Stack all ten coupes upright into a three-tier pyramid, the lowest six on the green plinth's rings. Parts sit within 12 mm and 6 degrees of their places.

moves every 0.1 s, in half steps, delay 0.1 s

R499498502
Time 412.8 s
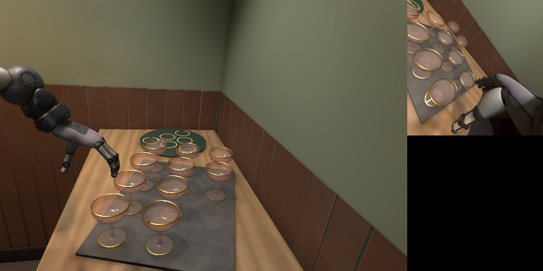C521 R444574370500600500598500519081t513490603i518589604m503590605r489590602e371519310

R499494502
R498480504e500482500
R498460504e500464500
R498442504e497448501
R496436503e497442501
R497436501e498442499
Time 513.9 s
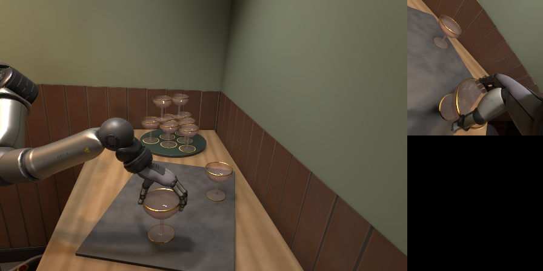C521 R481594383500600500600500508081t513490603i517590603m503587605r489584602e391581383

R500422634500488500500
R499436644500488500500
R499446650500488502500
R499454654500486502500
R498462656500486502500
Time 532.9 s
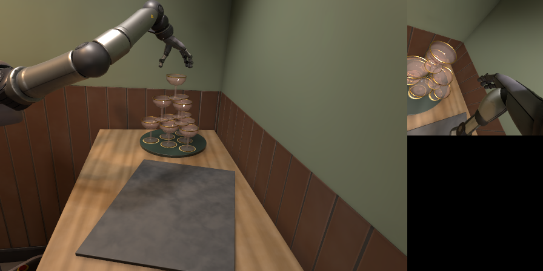C521 R474535501500600500581500558081t513481598i518598599m503598600r489598597e426525428

hold
hold
hold
hold
hold
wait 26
done
